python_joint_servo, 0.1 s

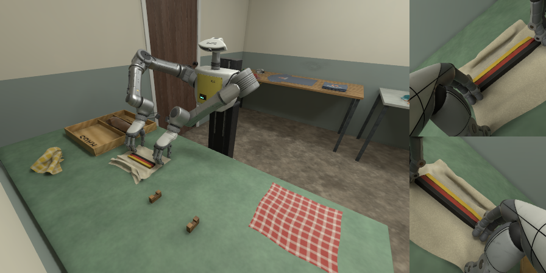R joints 109 34 -120 78 -96 34 -112, 726 -35 843, 1 0 -100, 99 16 1, 44, tips 14 20 134, 25 81 135, 6 82 136, -11 82 131. L joints 100 52 -118 109 48 -47 102, 708 151 843, 0 0 -100, -100 0 0, 45, tips 14 -20 134, 25 -81 136, 7 -82 135, -12 -82 131. Torso joints 603. Base. Camera 1196 766 1410, -70 -52 -50, -61 79 3
right.servo_j([1.898, 0.594, -2.094, 1.361, -1.670, 0.596, -1.956])
right.gripper.move(0.044)
right.move_thumb(0.014, 0.020, 0.134)
right.move_index(0.025, 0.081, 0.135)
right.move_middle(0.006, 0.082, 0.136)
right.move_ring(-0.011, 0.082, 0.131)
left.servo_j([1.752, 0.916, -2.056, 1.904, 0.836, -0.821, 1.780])
left.gripper.move(0.045)
left.move_thumb(0.014, -0.020, 0.134)
left.move_index(0.025, -0.081, 0.136)
left.move_middle(0.007, -0.082, 0.135)
left.move_ring(-0.012, -0.082, 0.131)
torso.move(0.603)
base.move(0.000, 0.000, 0.000)

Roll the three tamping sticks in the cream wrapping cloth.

right.servo_j([1.888, 0.586, -2.099, 1.359, -1.688, 0.589, -1.937])
right.move_thumb(0.014, 0.021, 0.135)
right.move_middle(0.006, 0.081, 0.136)
right.move_ring(-0.012, 0.081, 0.131)
left.servo_j([1.734, 0.911, -2.053, 1.899, 0.815, -0.822, 1.791])
left.move_thumb(0.013, -0.019, 0.134)
left.move_index(0.025, -0.082, 0.136)
